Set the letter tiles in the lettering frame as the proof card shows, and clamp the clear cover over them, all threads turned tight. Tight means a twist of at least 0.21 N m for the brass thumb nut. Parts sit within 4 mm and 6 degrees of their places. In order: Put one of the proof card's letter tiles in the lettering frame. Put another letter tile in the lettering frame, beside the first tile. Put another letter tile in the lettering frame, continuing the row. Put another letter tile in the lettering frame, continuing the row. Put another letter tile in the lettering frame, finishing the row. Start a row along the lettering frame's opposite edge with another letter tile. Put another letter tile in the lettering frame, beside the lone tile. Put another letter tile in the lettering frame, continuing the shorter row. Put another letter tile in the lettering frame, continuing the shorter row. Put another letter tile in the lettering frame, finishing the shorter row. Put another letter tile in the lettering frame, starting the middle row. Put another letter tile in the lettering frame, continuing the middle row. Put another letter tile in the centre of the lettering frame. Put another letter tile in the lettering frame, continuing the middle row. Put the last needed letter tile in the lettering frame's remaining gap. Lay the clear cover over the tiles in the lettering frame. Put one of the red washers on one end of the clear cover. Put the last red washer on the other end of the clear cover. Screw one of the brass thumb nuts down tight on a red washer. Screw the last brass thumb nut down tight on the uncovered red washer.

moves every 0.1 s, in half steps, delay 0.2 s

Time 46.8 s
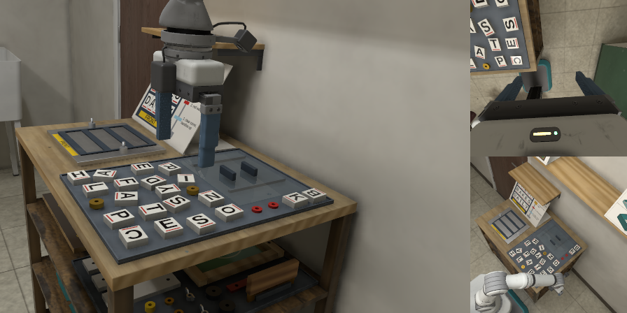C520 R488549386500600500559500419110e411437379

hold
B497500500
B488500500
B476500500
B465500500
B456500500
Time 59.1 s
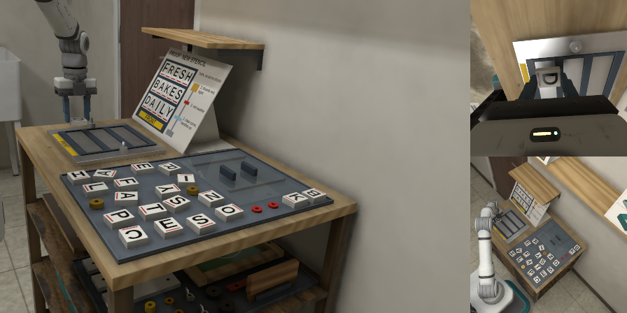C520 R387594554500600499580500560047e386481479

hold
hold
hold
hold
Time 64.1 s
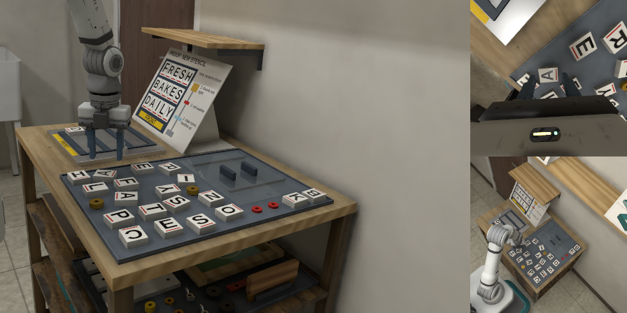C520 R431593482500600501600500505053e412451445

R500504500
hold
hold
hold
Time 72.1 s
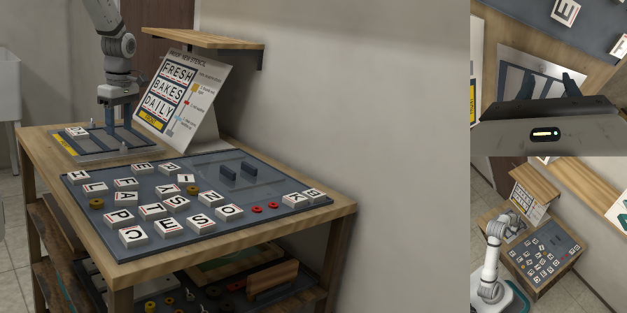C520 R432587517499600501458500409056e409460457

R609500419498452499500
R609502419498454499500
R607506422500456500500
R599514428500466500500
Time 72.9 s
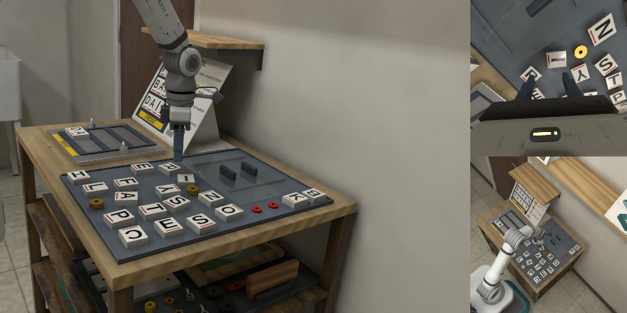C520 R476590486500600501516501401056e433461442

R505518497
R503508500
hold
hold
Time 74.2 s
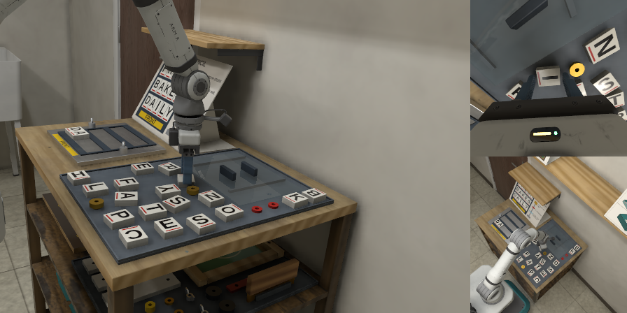C520 R480602483500600500518500402056e440468445

hold
R500500500500500500483
hold
hold
hold
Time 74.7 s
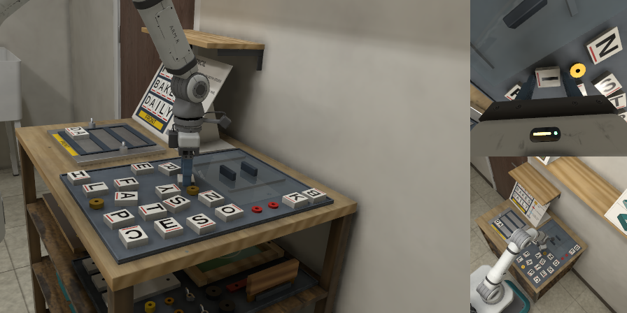C520 R480603483500600500518500402056e440468445

hold
hold
R500476500
R495452503500498500500
R469432519500490500500
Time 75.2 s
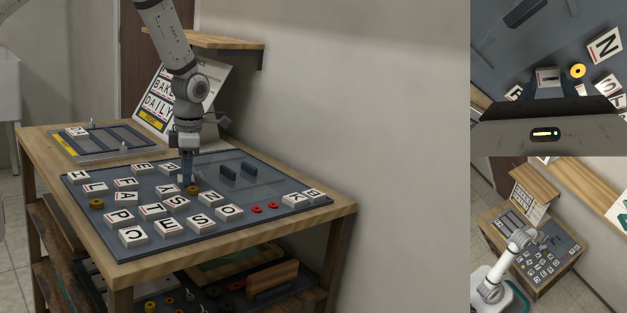C520 R480603483500600500518500402047e440468445

R441432538500480500500
R419448556500458500500
R410470561499440502500
R410488564499430502500
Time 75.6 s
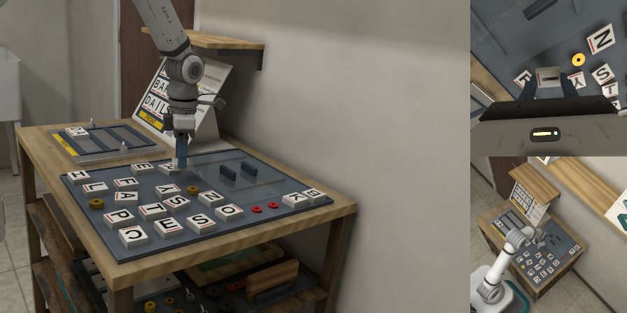C520 R474591487501600501524500403047e432461443

R414496562500428500500
R414500559500426500500
R415500558500426500500
R415500558500426500500
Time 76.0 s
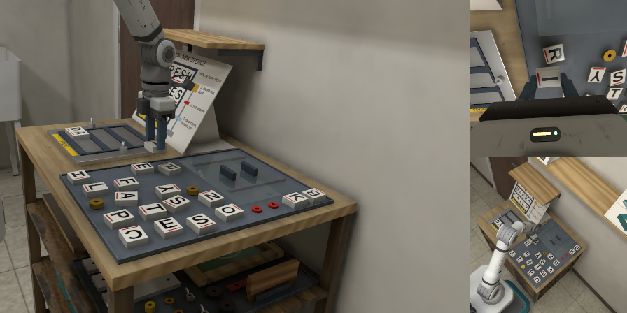C520 R456587499500600500565500424047e421458448

R415498558502426501500
R415498558500426503500
R415500558499426502500
R415500558500428500500
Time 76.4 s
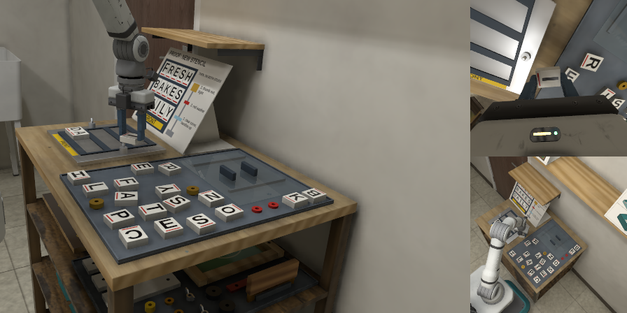C520 R438587511501600500595499468047e412459455

R415500560502428501500
R414502559502426501500
R410506561500430500500
R413516561500444500500
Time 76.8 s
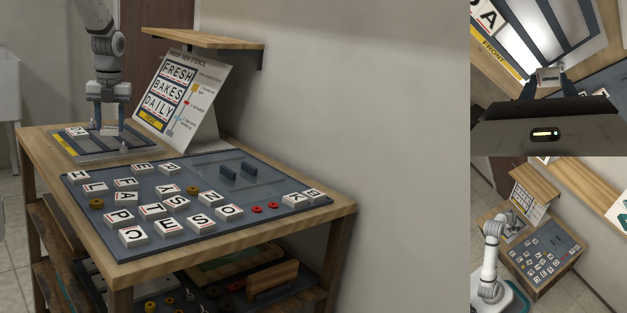C520 R420587522500600500598500520047e403461461

R420526554500462500500
R445530540502480501500
R467528522
R488522508
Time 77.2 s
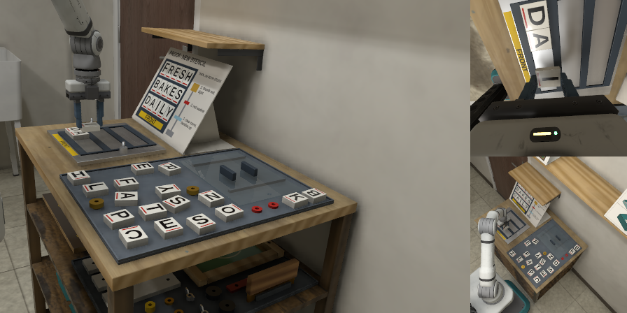C520 R402591534500600499582500558047e394467468

R495518503
hold
hold
hold
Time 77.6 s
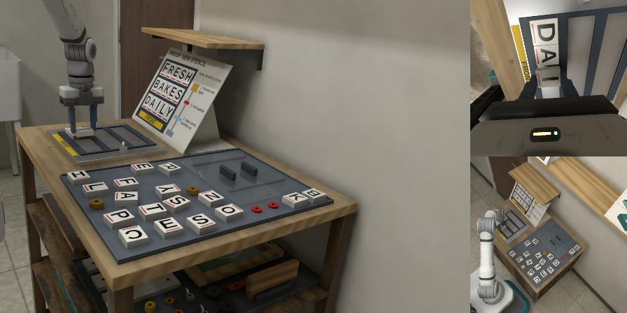C520 R398596537500600500580500560047e392471472

R501500498
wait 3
R500506500
R500514500
R500518500
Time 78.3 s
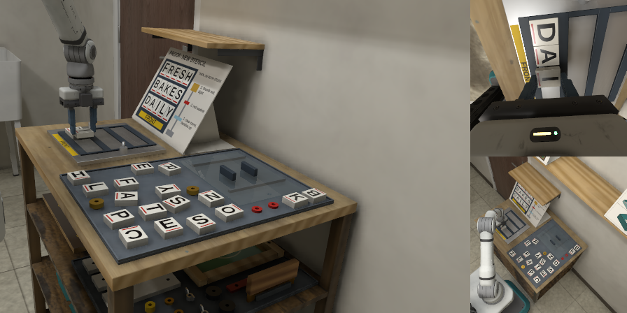C520 R398596537500600500580500560047e392471472

R500518500
R500514500
R500510500
R499506502
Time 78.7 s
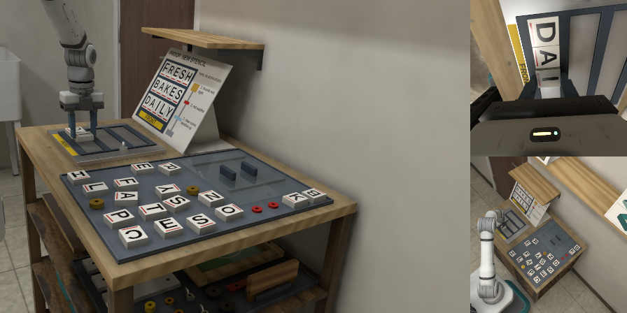C520 R398599537500600500580500560047e392473473

R497504503
hold
R499502502500500500510
R499502502500500500509
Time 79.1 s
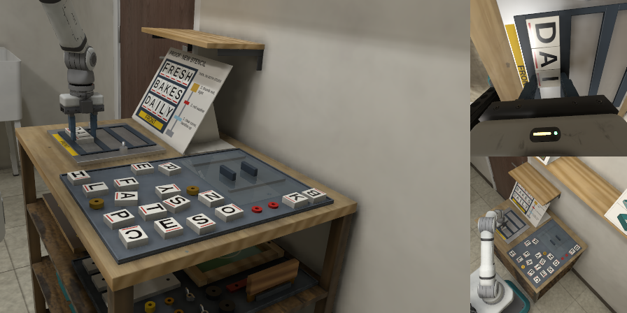C520 R398601538500600500580500560047e392474474

hold
hold
hold
hold
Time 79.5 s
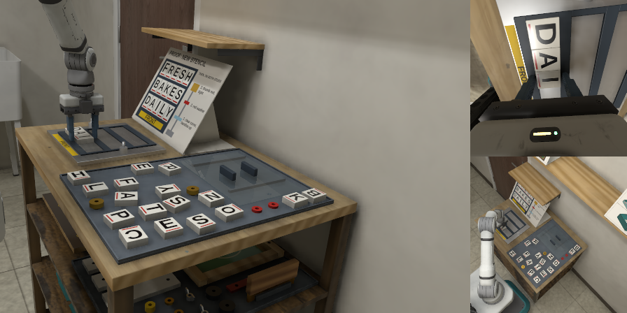C520 R398601538500600500580500560056e392474474

R501476498
R503450490
R517434457
R534438420500502500500
R547458391
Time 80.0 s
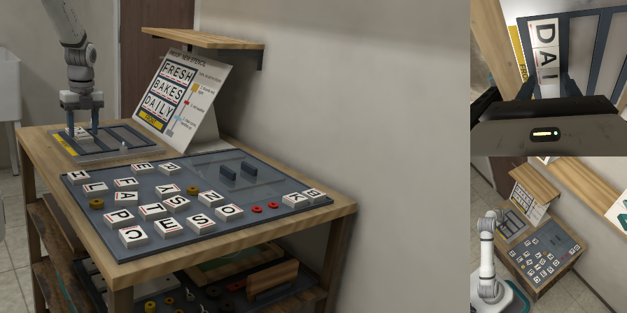C520 R398597537500600500580500560056e392471472

R551478376500504500500
R553494371498504499500
R554498369498504499500
R554500369498504499500
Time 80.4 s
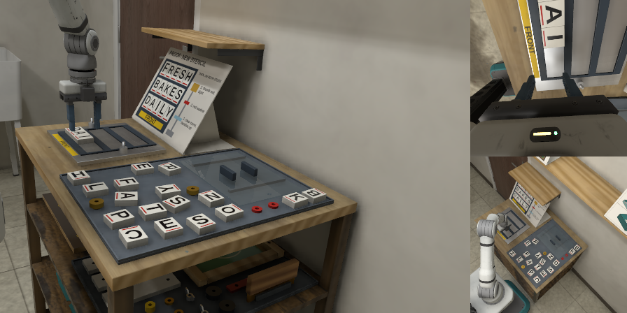C520 R407588517500600501581500559056e396457458

R554500372500504500500
R554502372499504502500
R554504372497504500500
R551514379498504499500
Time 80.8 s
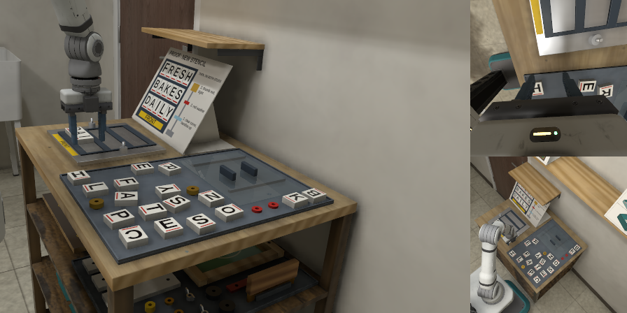C520 R418587491500600501583499556056e402449445

R544524394
R530530424
R520532457
R511526480
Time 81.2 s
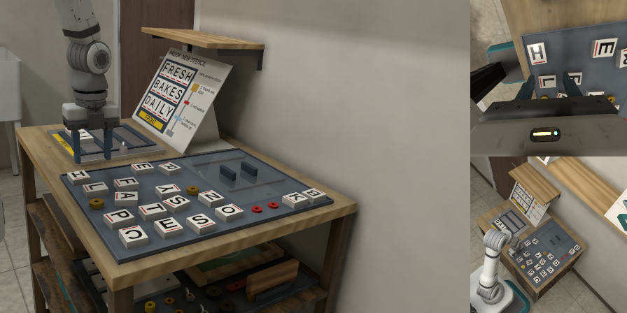C520 R429590466500600501584500554056e410445435

R503520493
R500510497
R500504500
hold
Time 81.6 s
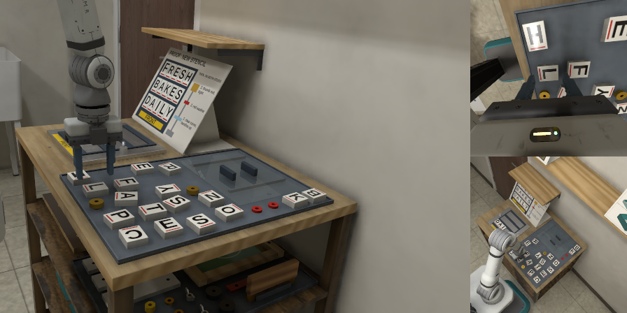C520 R431595460500600501584500554056e415448437

hold
hold
R501514498
R501526496
R503532497
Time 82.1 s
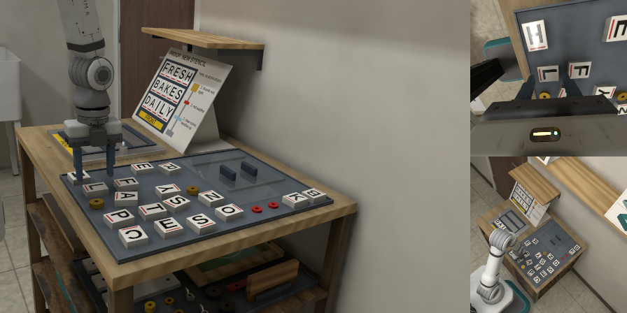C520 R431596460500600500584500554056e415448437

R501526498
R500518500
R500510500
R500504500
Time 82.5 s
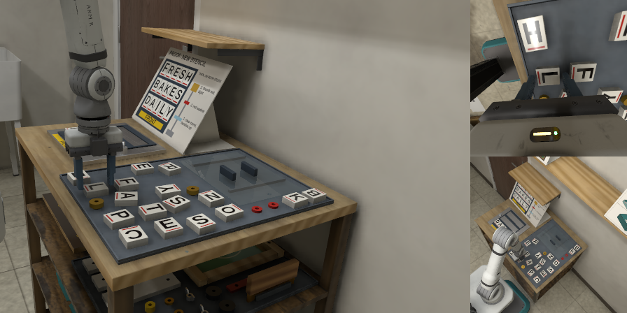C520 R432601460500600500584500554056e419452441

hold
hold
R500500500500500500483
hold
hold
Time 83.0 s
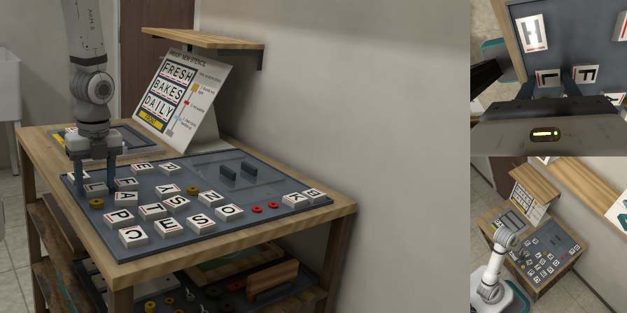C520 R432603460500600500584500554056e420453443

hold
hold
hold
R500478500
R498454506
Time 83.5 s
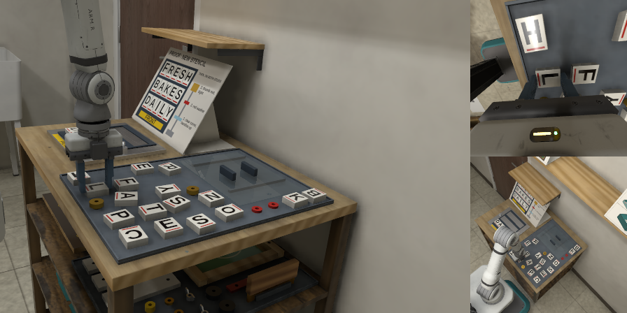C520 R432603460500600500584500554047e420453443

R488434531
R475432562
R463448594500498500500
R457470611499496502500
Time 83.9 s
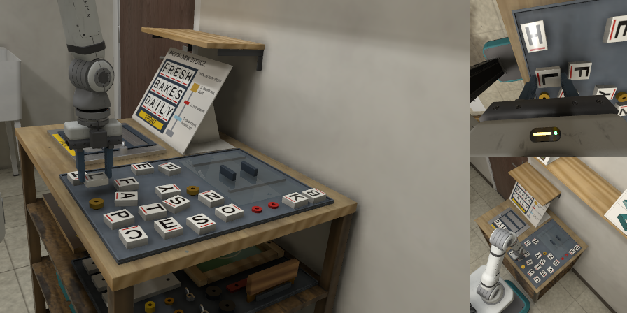C520 R431595462500600501584499554047e414448437

R453486622499496502500
R454496624502496501500
R452500623502494501500
R452502623502494501500
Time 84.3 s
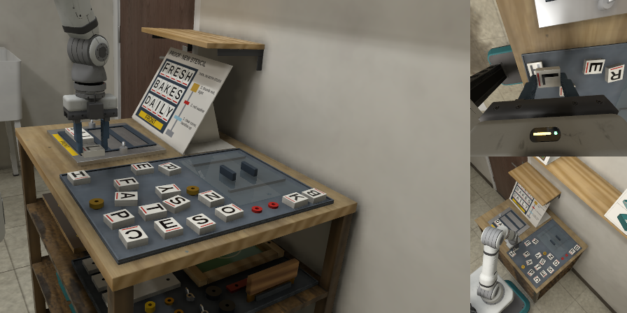C520 R422587483500600499583500556047e404447442

R452504623
R455508620502496501500
R459518608
R466528590
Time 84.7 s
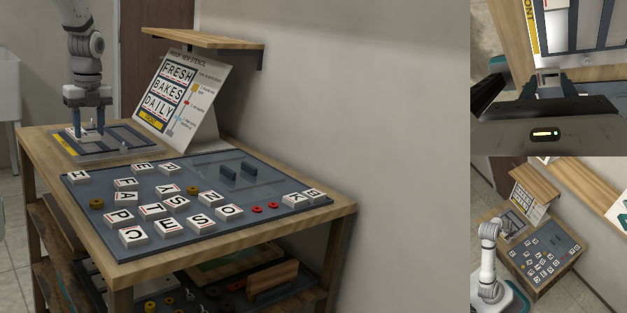C520 R412587509500600500581500559047e399454454

R477532561503498500500
R487528536
R496522515
R499518504500500500500
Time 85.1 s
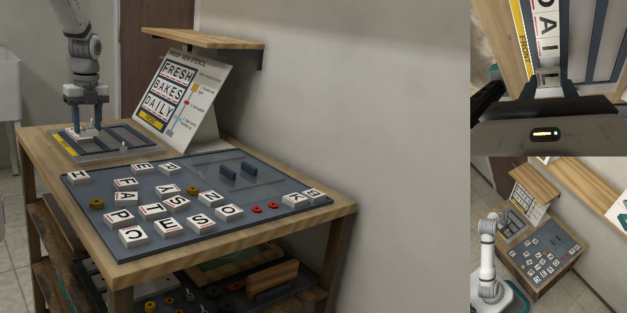C520 R405592527500600500580500560047e395464466

R502510501
hold
hold
hold
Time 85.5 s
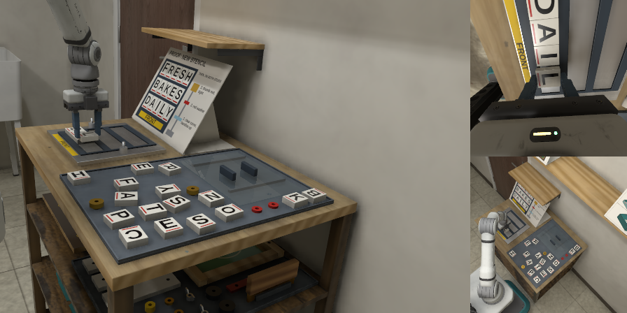C520 R404596529500600500580500561047e395467468

hold
R500506500
R500514500
R500518500
R500516500
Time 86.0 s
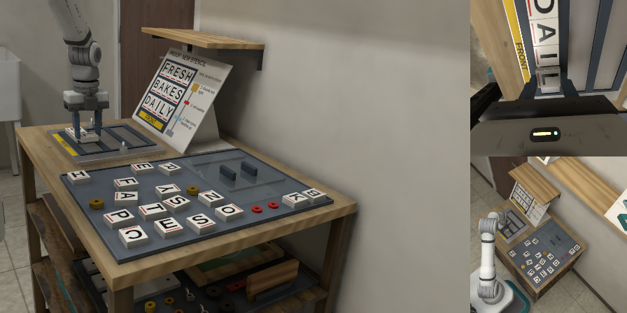C520 R404597529500600500580500561047e395467468

R500512500
R500510500
R499508502
R497506503
